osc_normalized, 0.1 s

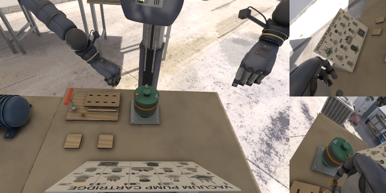R 405 -78 1002, 0 2 -100, 2 100 2, 1, tips 16 36 124, 17 58 125, 6 45 63, -10 42 56, -22 42 51. L 418 371 1149, 1 0 -100, -91 42 -1, 15, tips 17 -26 106, 17 -68 108, 7 -44 74, -10 -40 66, -21 -39 59. Base. Camera 865 143 1490, -65 -11 -75, -23 97 6

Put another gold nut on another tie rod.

[0.003, 0.098, 0.018, -0.003, -0.002, 0.145, 1.00, 0.000, 0.000, 0.000, 0.000, 0.000, 0.000, 0.000, 0.000, 0.000, 0.000, 0.000, 0.000, 0.000, 0.000, 0.000, 0.000, 0.000, 0.000, 0.000, 0.000, 0.000, 0.68, 0.000, 0.000, 0.000, 0.000, 0.000, 0.000, 0.000, 0.000, 0.000, 0.000, 0.000, 0.000, 0.000, 0.000, 0.000, 0.000, 0.000, 0.000]
